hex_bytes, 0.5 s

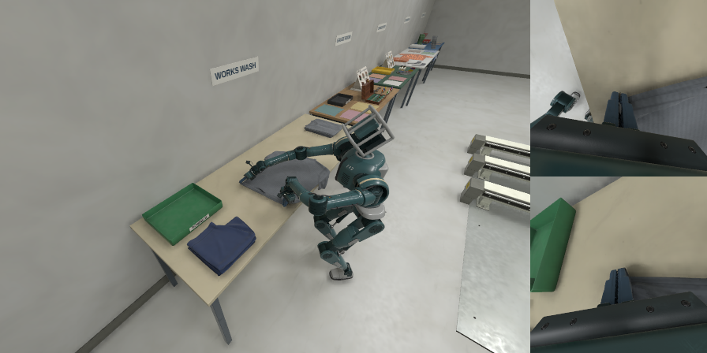R -198 1075 1290, -74 67 -2, 31 36 88, 2. L 113 1070 1036, -16 99 3, -47 -11 88, 4. Base. Camera 1110, -1 62 78, 100 2 0

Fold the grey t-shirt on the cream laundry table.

79E839864800800800FD97ED7F2890800800800F2E800800800
